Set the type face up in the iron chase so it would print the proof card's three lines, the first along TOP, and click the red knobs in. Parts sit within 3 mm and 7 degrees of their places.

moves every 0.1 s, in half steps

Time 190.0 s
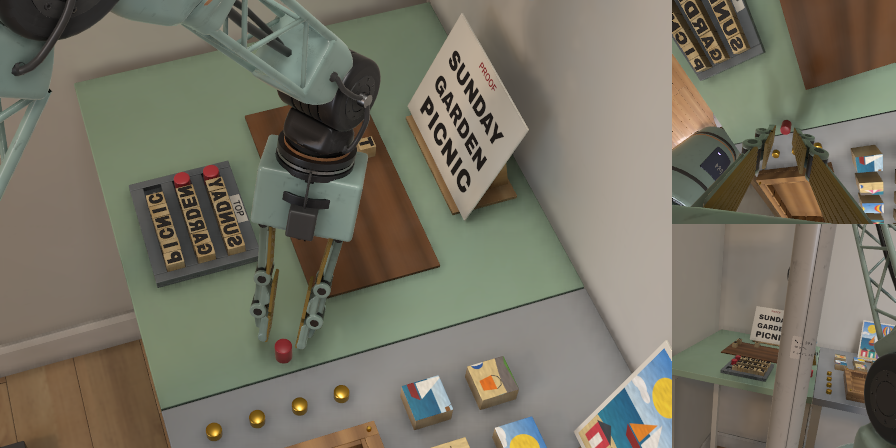C554 R485802430486594470598509484035e444629407

R498498496542506483500
R498500496537504482500
R497498497530504484500
R498498496518502489500
R499500499508500494500
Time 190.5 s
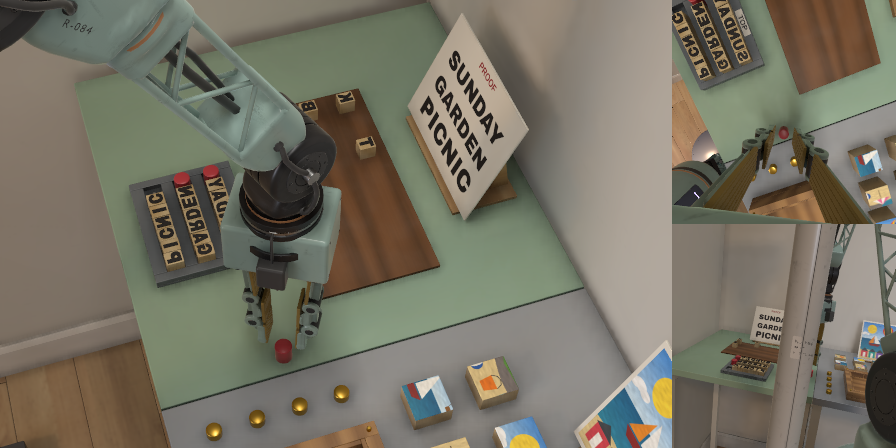C554 R485801429499600498598500482035e436617391

R500500500504500498500
hold
hold
hold
hold
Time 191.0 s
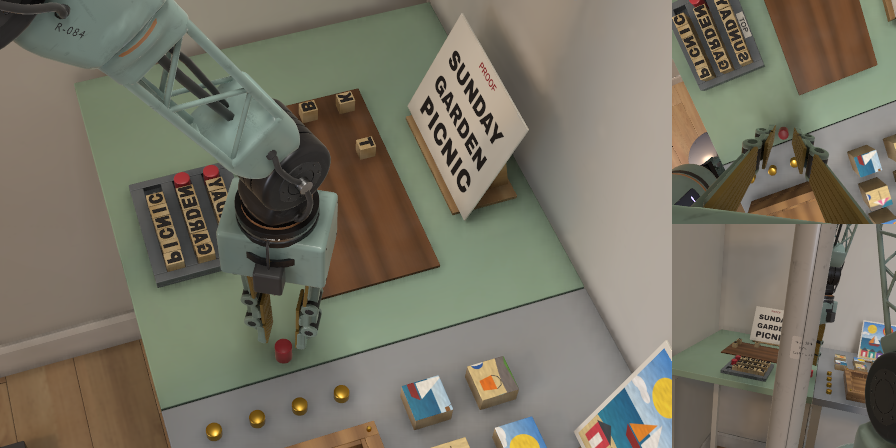C554 R485801429500600500598500482035e435617390

R500520500
R500538500
R500540500
R499524499500500500475
hold
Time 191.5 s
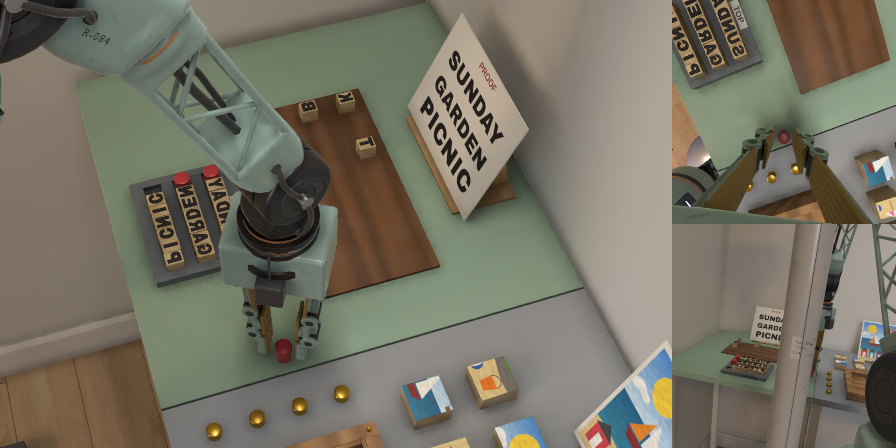C554 R485808429500600500598500482034e440620393

R501502501
hold
hold
hold
hold
hold
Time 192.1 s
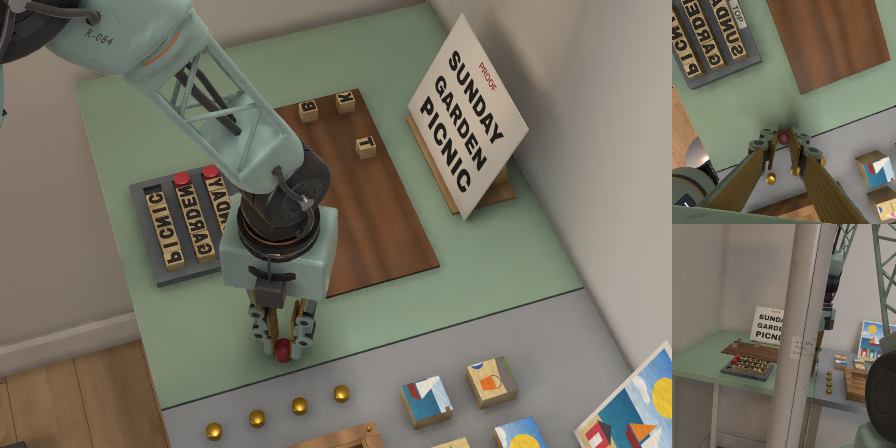C554 R485808429500600500598500482020e440621393

R500474500
R499448501
R487438515500496500500
R474454535500490500500
R449474567499484501500
